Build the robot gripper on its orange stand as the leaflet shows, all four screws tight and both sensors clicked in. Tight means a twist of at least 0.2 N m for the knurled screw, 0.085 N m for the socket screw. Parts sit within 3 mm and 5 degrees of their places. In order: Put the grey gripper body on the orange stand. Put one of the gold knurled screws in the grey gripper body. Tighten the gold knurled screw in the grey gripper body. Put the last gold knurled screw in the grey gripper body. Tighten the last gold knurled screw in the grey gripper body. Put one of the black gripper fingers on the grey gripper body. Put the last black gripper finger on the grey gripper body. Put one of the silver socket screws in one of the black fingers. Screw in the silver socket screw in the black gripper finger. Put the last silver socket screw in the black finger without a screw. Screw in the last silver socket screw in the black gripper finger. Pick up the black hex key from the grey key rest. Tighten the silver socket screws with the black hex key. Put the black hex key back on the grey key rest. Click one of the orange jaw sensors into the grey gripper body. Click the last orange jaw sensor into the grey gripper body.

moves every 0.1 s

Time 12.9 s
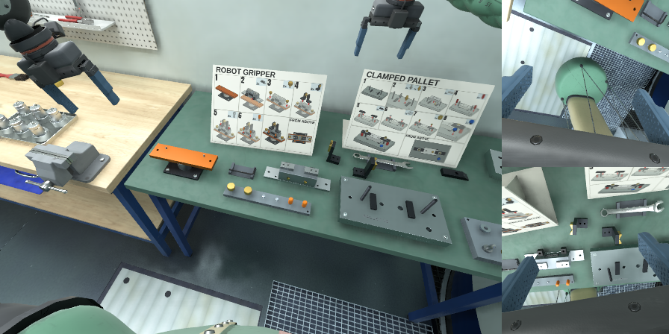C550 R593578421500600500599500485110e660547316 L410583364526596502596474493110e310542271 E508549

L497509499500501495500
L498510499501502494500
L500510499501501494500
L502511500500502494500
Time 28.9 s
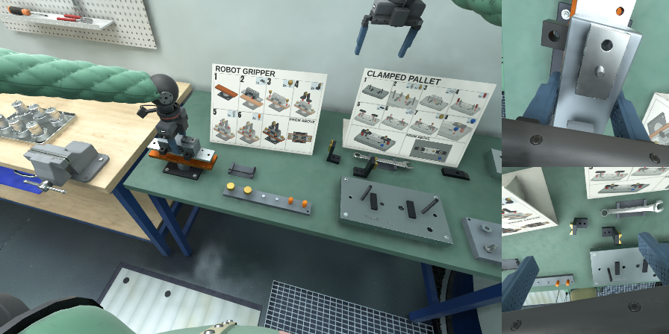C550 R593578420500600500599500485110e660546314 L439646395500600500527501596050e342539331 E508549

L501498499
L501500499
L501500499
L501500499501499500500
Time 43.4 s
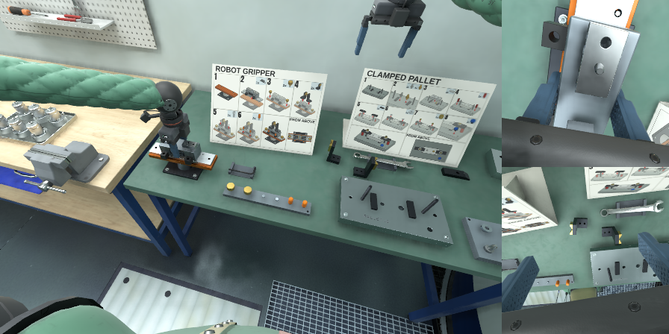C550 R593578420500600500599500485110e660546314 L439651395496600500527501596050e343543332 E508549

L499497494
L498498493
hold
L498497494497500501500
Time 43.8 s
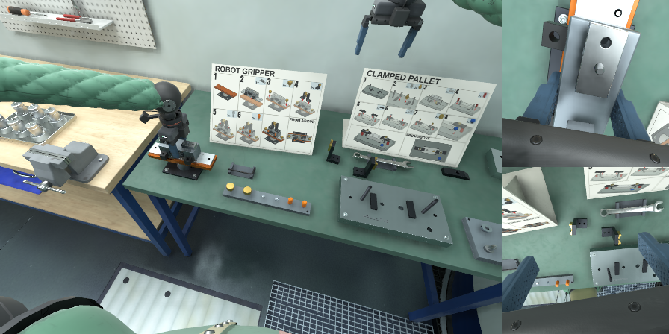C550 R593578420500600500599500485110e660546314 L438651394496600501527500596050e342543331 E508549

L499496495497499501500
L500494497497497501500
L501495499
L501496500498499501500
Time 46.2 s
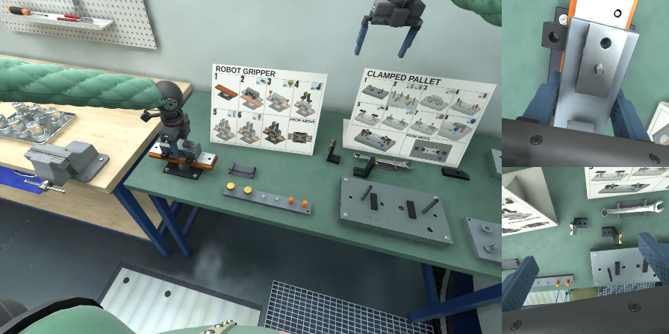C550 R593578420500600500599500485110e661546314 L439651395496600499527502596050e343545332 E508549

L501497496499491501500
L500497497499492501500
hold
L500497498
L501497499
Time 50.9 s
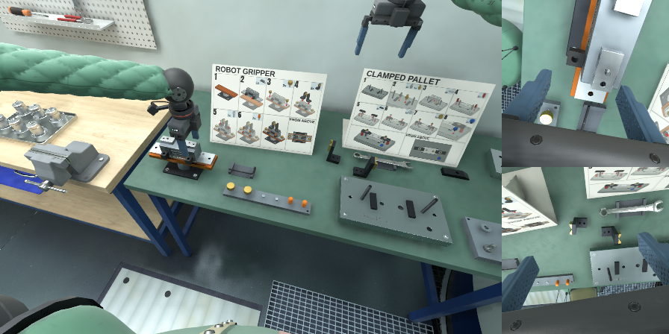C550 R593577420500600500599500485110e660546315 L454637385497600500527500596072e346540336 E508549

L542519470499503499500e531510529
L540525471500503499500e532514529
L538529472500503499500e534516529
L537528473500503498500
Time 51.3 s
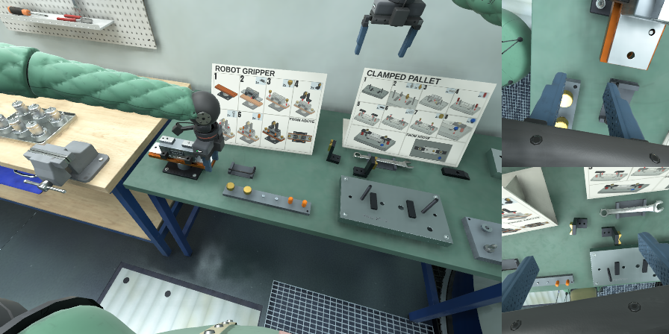C550 R593577420500600500599500485110e660546315 L471648373498600500531501595042e358545346 E508549

L534525475
L526519481500502499500
L516511488
L507504494
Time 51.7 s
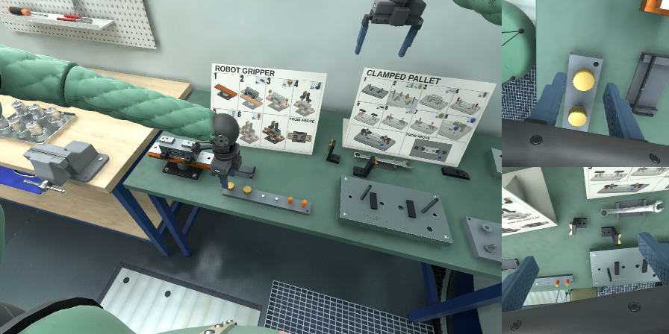C550 R593577420500600500599500485110e660546314 L483657365499600500534501594042e367551353 E508549

hold
hold
L499499499
hold
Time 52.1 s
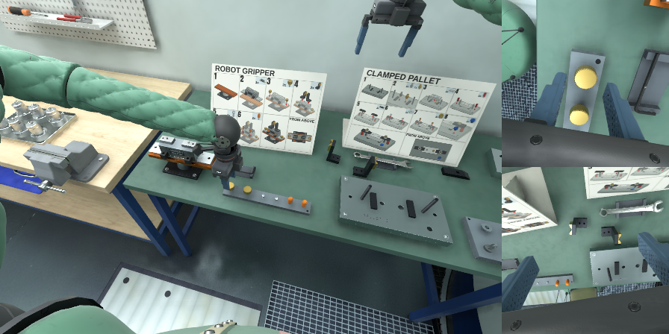C550 R593577420500600500599500485110e660546315 L483657365500600499534501594042e368552354 E508549

hold
hold
L499499499
L498499499
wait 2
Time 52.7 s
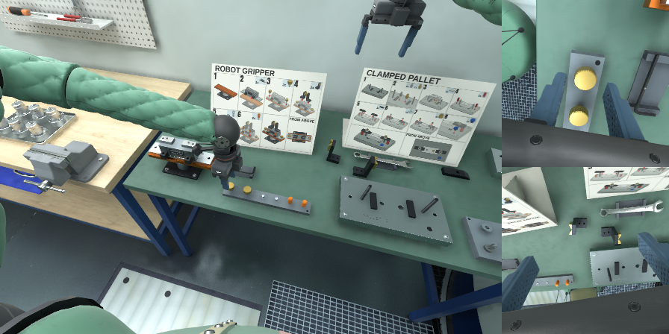C550 R593577420500600500599500485110e660546315 L483657365500600499534501594042e368552354 E508549

L501508499500502500500e508504505
L502517499500503500500e509510506
L501517499500502500500e508511505
L500512499e507508504
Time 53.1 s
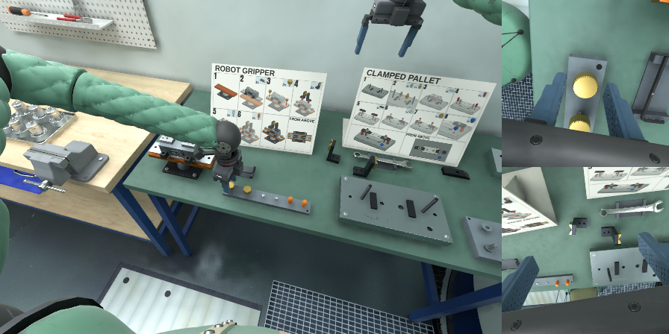C550 R593577420500600500599500485110e660546315 L483663365500600499536501593042e370554355 E508549

L500505499
hold
hold
L499498499501501500460
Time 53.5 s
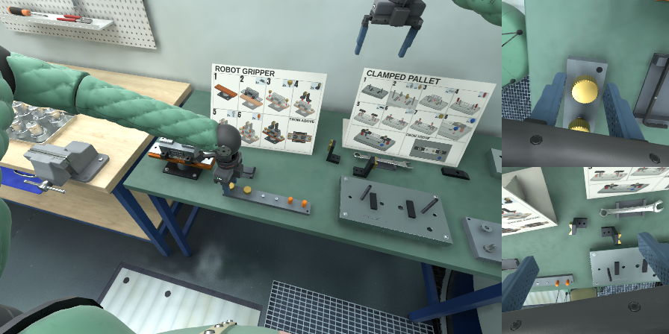C550 R593578420500600500599500485110e660546314 L484665365500600499537501593042e370555355 E508549

L499499499501501500460
L500499499500500500460
L500499499500500500473
L500499499500500500500
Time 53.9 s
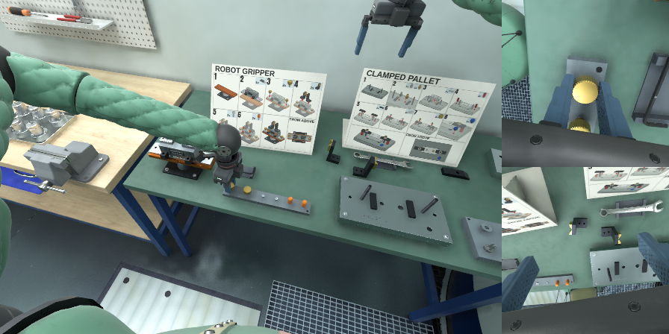C550 R593578420500600500599500485110e660546315 L483665365500600500537500593026e370555355 E508549

hold
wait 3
L499489499
L497478500500499500500
L489469504500497500500
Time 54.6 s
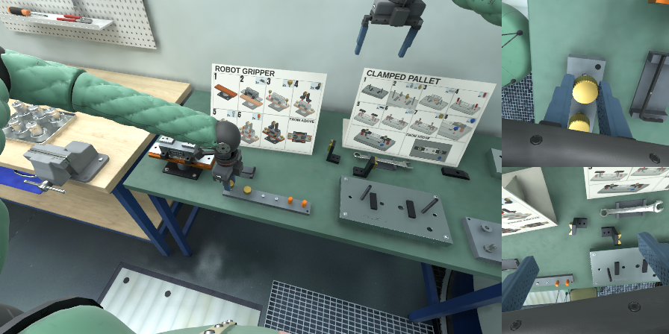C550 R593578420500600500599500485110e660546314 L483661365500600500537500593026e369553354 E508549

L480465509500494500500e480482487
L470465515500491500500e475482482
L462467520500489500500e470484477
L458470521500488500500e469490474
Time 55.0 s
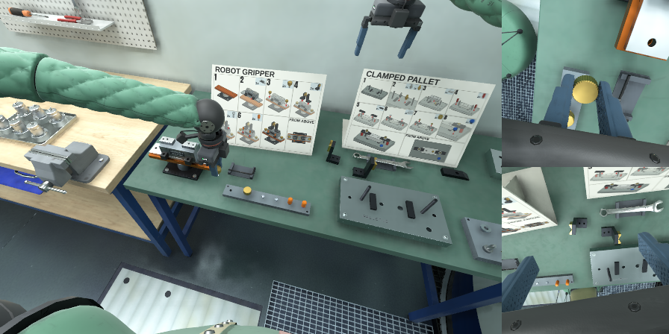C550 R593578420500600500599500485110e660546315 L471647371500600500525500597026e356546345 E508549

L457469522500488500500e470491473
L457471522500488500500e473491474
L457473523500487501500e476492476
L455478523500486501500e480496478
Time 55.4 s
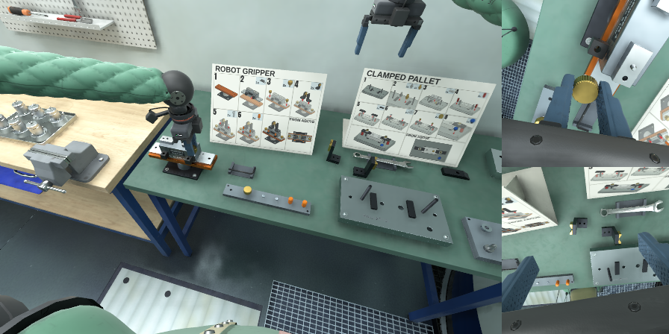C550 R593577420500600500599500485110e660546315 L452634382500600500506500600026e342541331 E508549

L455482523500487500500e482499479
L452485525500486500500e482500479
L452490525501486501500e486502483
L454500524501486501500e492504489
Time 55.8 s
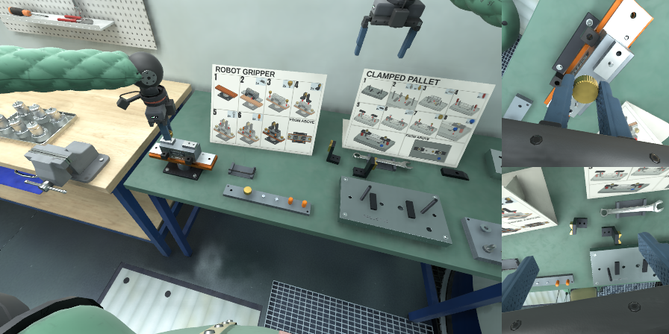C550 R593578420500600500599500485110e660546315 L432629393501600500485500599026e333541320 E508549

L457511521500487501500e494508493
L465524517500490500500e499511499
L474534514500492500500e504510507
L485534508501495501500
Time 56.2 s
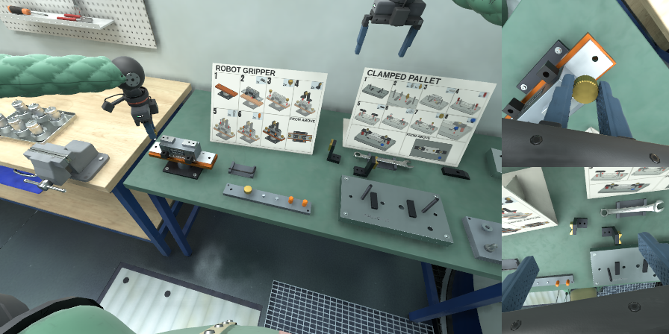C550 R593578420500600499599500485110e661546315 L416639401501600499470501595026e330544316 E508549

L492525504
L497516499501499500500
hold
L501499498500500500500
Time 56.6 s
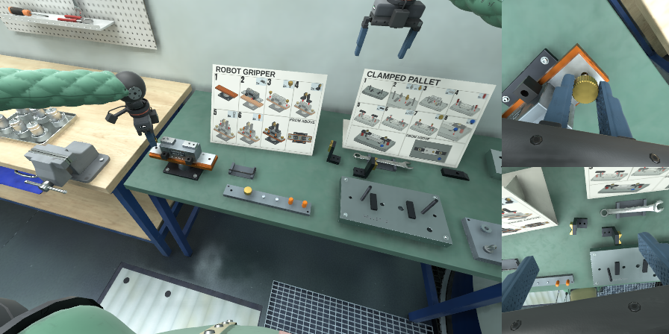C550 R593578420500600500599500485110e661546314 L414647402500600500467500594026e330547316 E508549

hold
hold
hold
hold
hold
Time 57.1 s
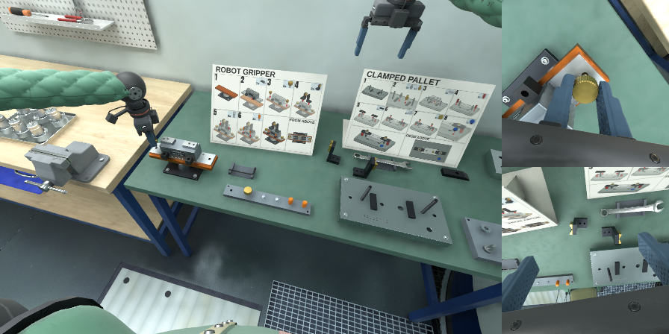C550 R593578420500600500599500485110e661546315 L414648402500600500467500594026e330548317 E508549

L502497498
hold
hold
hold
L501499499
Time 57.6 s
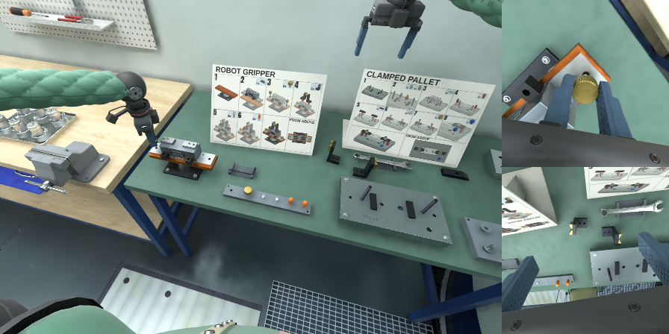C550 R593578420500600500599500485110e661546315 L414647402500600500467500594026e330548317 E508549

L500501499
L500503499
L501504499
L501503499
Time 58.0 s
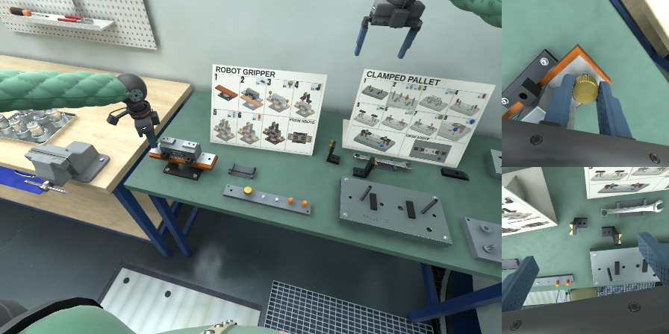C550 R593578420500600500599500485110e661546315 L414649402500600500467500594026e331548317 E508549

L501503499
L501503499
L501502499
L501501499
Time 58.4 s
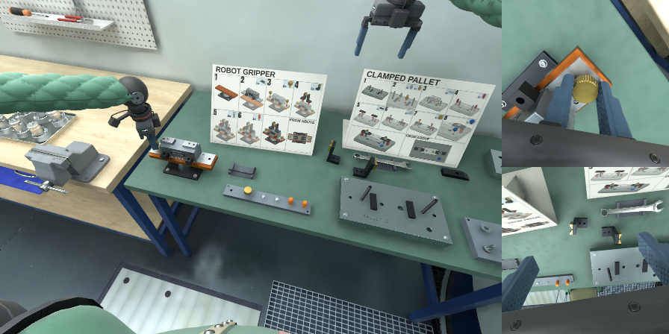C550 R593578420500600500599500485110e661546315 L414651402500600500467500594026e331549318 E508549

L501498499
hold
hold
hold
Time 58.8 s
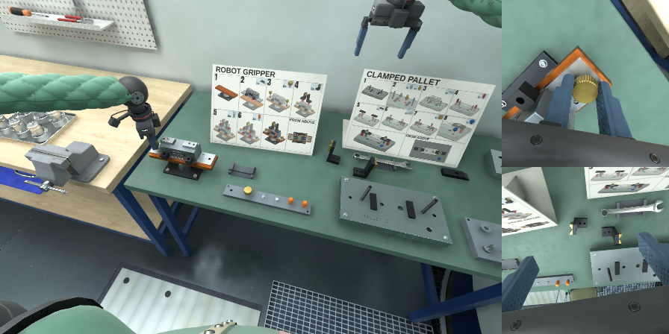C550 R593578420500600500599500485110e661546315 L414651402500600500467500594026e331549318 E508549

hold
hold
L501498499500523500500
L501498499500545500500e505500507
L501498499501553500500
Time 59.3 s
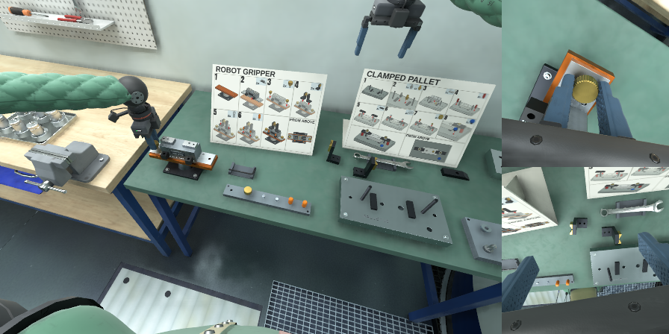C550 R593578420500600500599500485110e661546315 L414651402500600500510500600026e331548318 E508549

L501498499501554500500e506499508
L501498499500553500500
L501498499500553500500
L501498499501553500500e505499507
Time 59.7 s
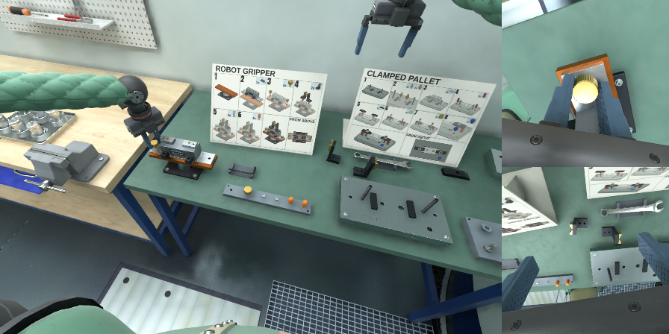C550 R593577420500600500599500485110e661546315 L414651402500600500579500562026e331548318 E508549

L501498499501554500500
L501498499500553500500e507499510
L501498499500553500500
L501498499500553500500
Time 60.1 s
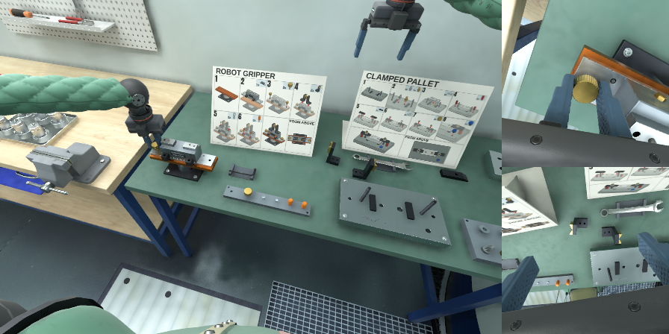C550 R593580420500600500599500485110e661547315 L414653402500600500599500486026e331549318 E508549

Re494504506 L500498499500554500500e506500508
L500498499500553500500
L500498499500554500500e506500508
L500498499500554500500
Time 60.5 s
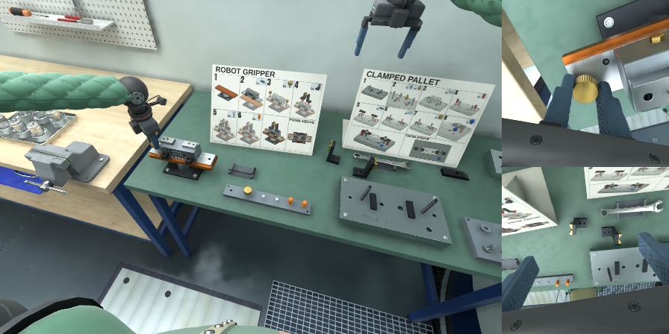C550 R593578420500600500599500485110e661546315 L414651402500600500558500419026e331547318 E508549

L500498499500553500500e506499508
L500498499500553500500
L500498499500554500500e505499508
Re494501506 L500498499500553500500
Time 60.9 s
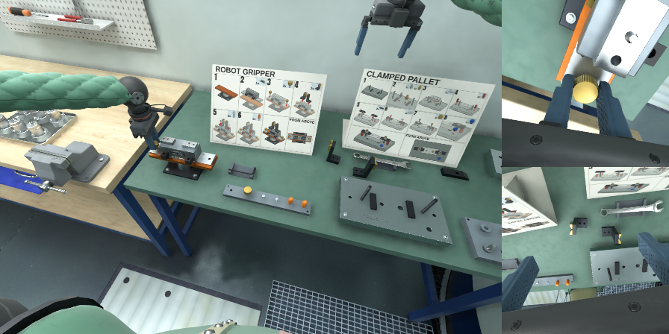C550 R593579420500600500599500485110e660547315 L414652402500600500483500401026e331548318 E508549

L500498499500553500500e506498509
Re493507508 L500498499500554500500
L500498499500553500500e507497509
Re494506507 L500498499500552500500
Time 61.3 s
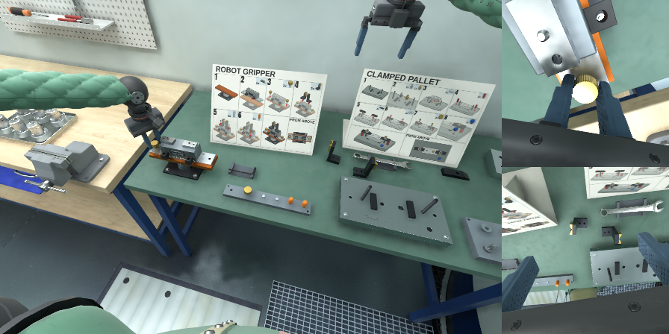C550 R593578420500600500599500485110e660546315 L414650402500600499417500444026e332545319 E508549

L500498499500554500500e506500508
Re495498505 L500498499501554500500
L500498499501554500500
L500498499500554500500
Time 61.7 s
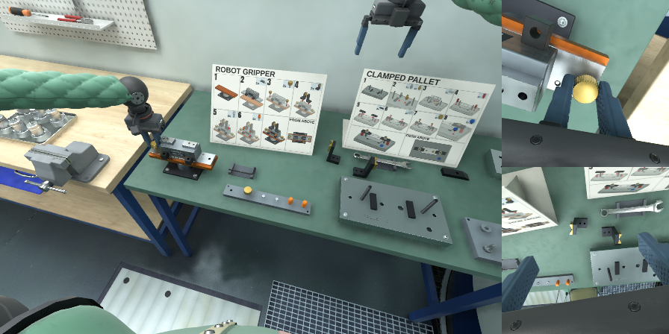C550 R593578420500600500599500485110e660546315 L414651402500600500402500522026e332545319 E508549

L500498499500549500500e506501508
L500498499500530500500
L501498499500511500500
hold
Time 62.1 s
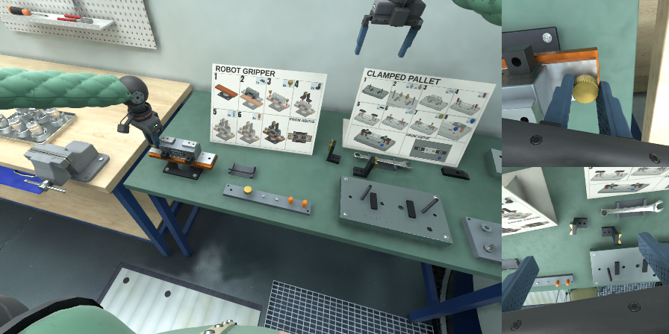C550 R593577420500600500599500485110e660546315 L414651402500600500417500556026e332545319 E508549

hold
L500498499500499500515
L500498499500500500507
hold
hold
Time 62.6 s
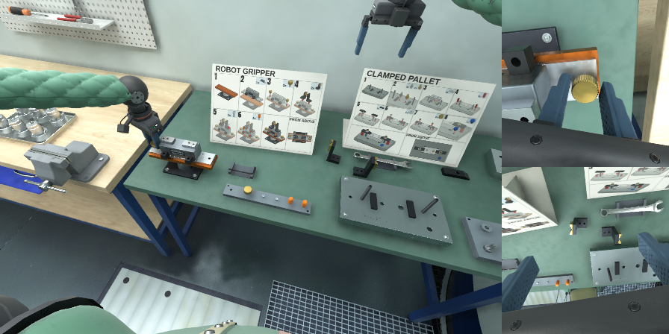C550 R593577420500600500599500485110e660546315 L414651402500600500418500557033e332545319 E508549

L501498499500496500500
L501498499500477500500
L501498498500458500500e506500508
L501498498500450500500
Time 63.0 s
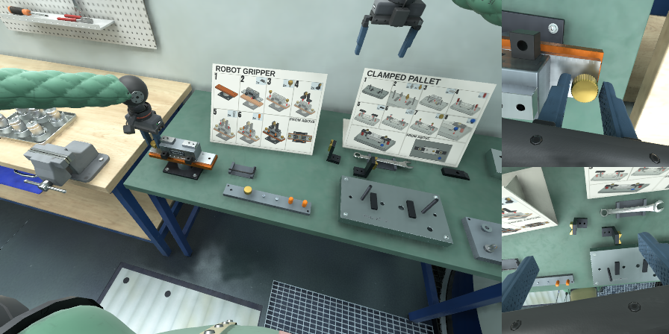C550 R593577420500600500599500485110e661546315 L414651402500600499403500526033e332545319 E508549

L501498499500449500500
L500499499500448501500e506502509
L501498498500448501500
L501498498500448500500e506501508
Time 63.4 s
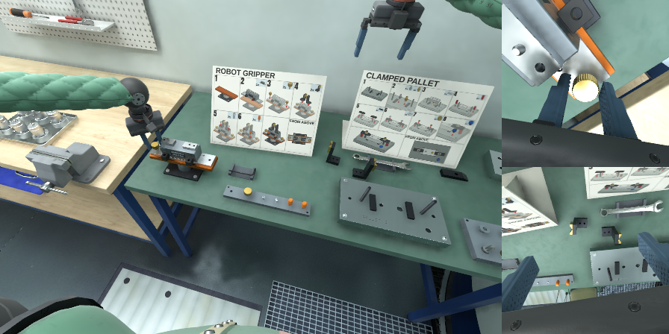C550 R593579420500600500599500485110e661547314 L414653402500600500413500451033e332548319 E508549

L500500498500447500500
L501497500500448500500e506502508
L501497499500447500500
L501498499500449501500
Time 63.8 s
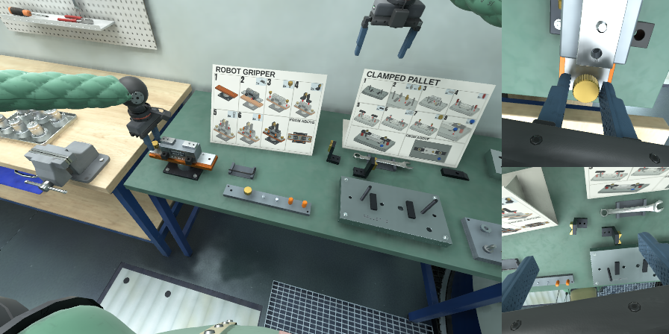C550 R593578420500600500599500485110e661546315 L414652402501600500473500404033e331547318 E508549

L501499498500447501500e505502507
L501498499500448500500
L501497499500448500500e504501506
L500498499500447500500
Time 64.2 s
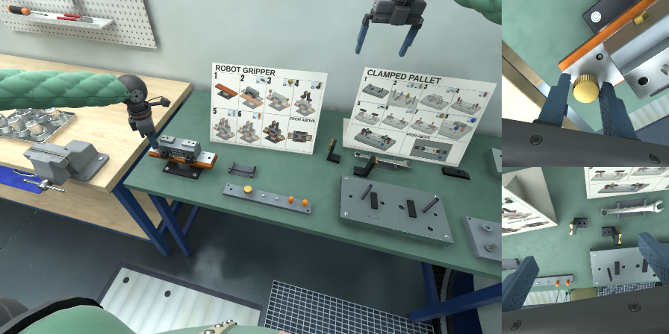C550 R593577420500600500599500485110e660546315 L414650402500600500550500414033e331546318 E508549

L501499499500448500500e507501510
L501499498500448500500
L501498498500449500500
Re493504507 L500499498500448500500e505503508
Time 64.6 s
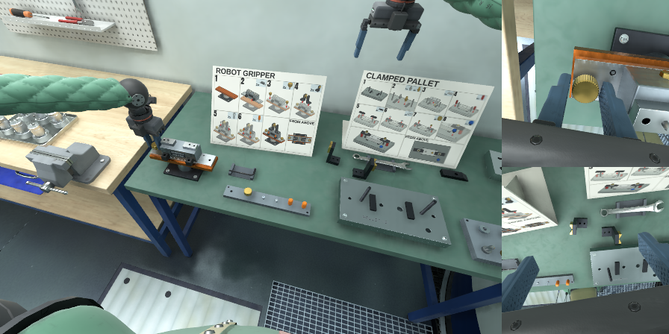C550 R593580420500600500599500485110e661547315 L414653402500600500596500474033e331549318 E508549

L501498499500447500500
L501498499500447500500e506501508
L500498499500448500500
L501498499500447500500
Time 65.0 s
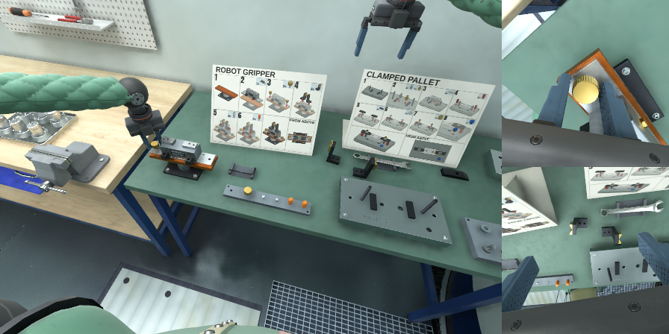C550 R593578420500600500599500485110e661546315 L414652402500600500587500550033e331548318 E508549

L501497499500451500500e506501508
L500499498500470500500
L501498499500489500500
hold
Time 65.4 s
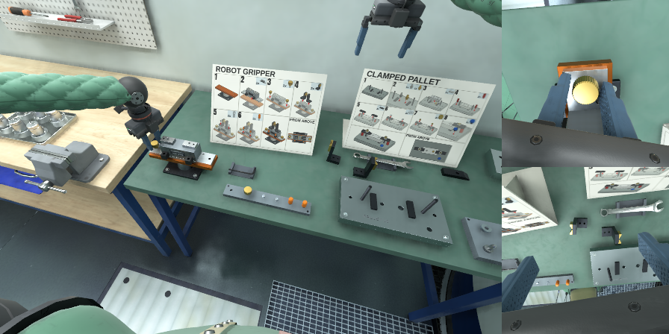C550 R593578420500600500599500485110e661546315 L414651402500600500554500584033e331548318 E508549

L501498499500500500467
hold
hold
hold
L501498499501504500500
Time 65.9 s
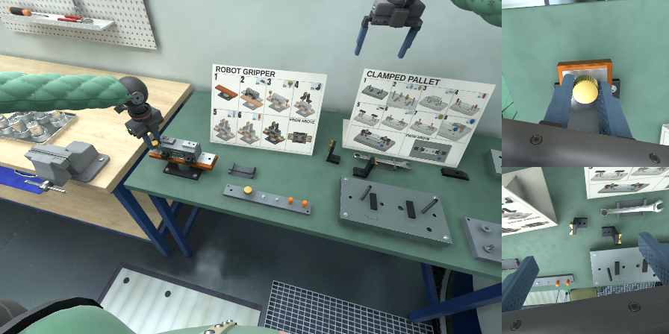C550 R593578420500600500599500485110e661546315 L414651402500600500554500584026e331548318 E508549

L501498499501522500500
L501498499500542500500e506501509
Re494503506 L501498499500551500500
L501498499501551500500e507499509
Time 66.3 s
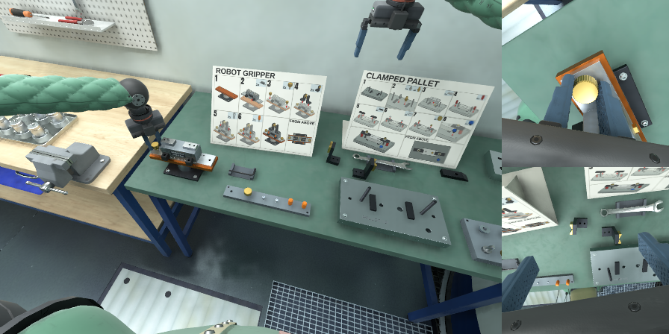C550 R593578420500600500599500485110e661546315 L414652402500600500589500546026e331550318 E508549

L500498499501552500500
L501498499500553500500e507496510
L500498499500552500500
L501498499500553500500e506499508
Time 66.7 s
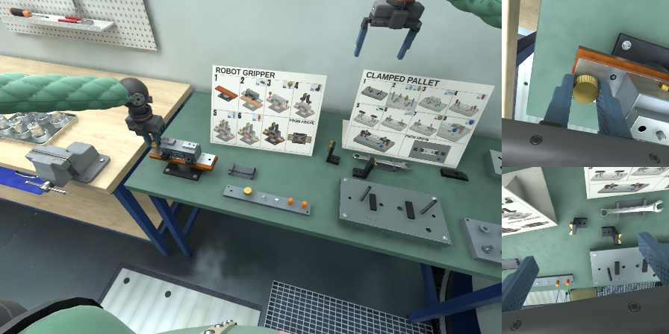C550 R593579420500600500599500485110e661546315 L414653402500600500595500470026e331549318 E508549

L500498499500552500500
L500498499500553500500e506500508
L500498499500552500500
L500498499500553500500e507498510
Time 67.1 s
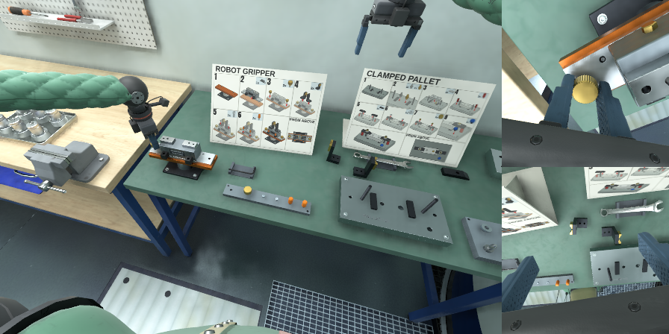C550 R593578420500600500599500485110e660546315 L414651402500600500545500411026e331547318 E508549

Re495504505 L500498499500552500500
L500498499500551500500e505499507
L500498499500551500500
L500498499500552500500e506497508
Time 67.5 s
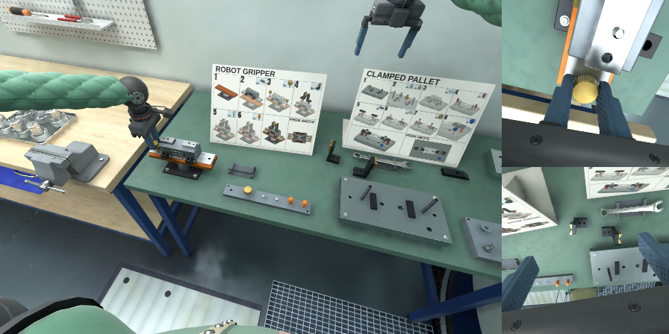C550 R593578420500600500599500485110e660546315 L414652402500600500469500405026e331547318 E508549

L500498499500553500500
L500498499500552500500e505499508
Re494500507 L500498499500552500500
L500498499500552500500
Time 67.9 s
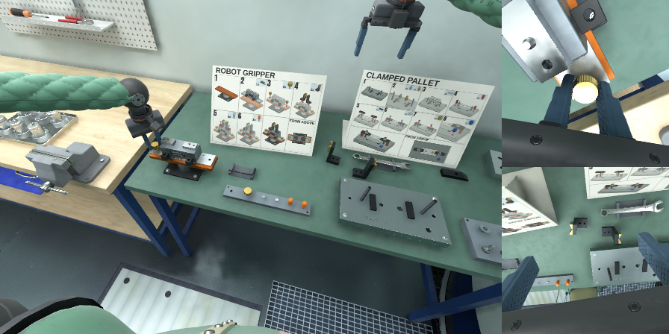C550 R593579421500600500599500485110e661547315 L414653402500600499410500456026e332547319 E508549

L500498499500551500500e506501508
L500498499500551500500
L500498499500552500500e507500509
L500498499500550500500
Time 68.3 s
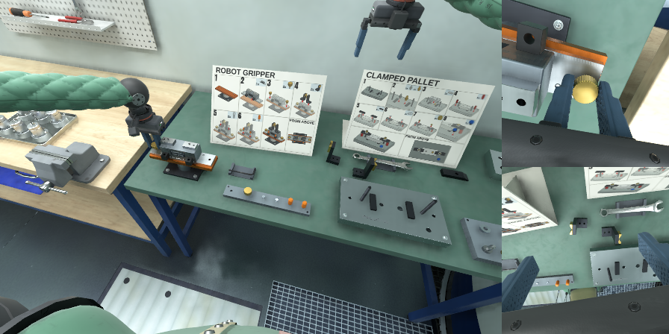C550 R593579420500600500599500485110e660547315 L414652402500600499405500532026e332546319 E508549

L500498499500531500500
hold
hold
hold
L501498499500500500515
